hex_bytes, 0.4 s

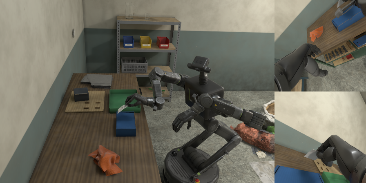R -35 775 1317, -85 53 -3, -52 -84 12, 0, tips 15 39 124, 21 49 125, 4 51 124, -12 46 121, -27 49 109. L 302 788 1085, -3 100 -1, 98 3 19, 70, tips 15 -4 125, 21 -90 125, 4 -89 125, -13 -90 122, -28 -92 108. Base. Camera 967, 2 46 89, 100 -4 0

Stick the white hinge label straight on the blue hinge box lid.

7C86C491C8948477AFFFF8008008008008008008008008008008008008008008007FC7FC804800800800456800800800800800800800800800800800800800800800800800800
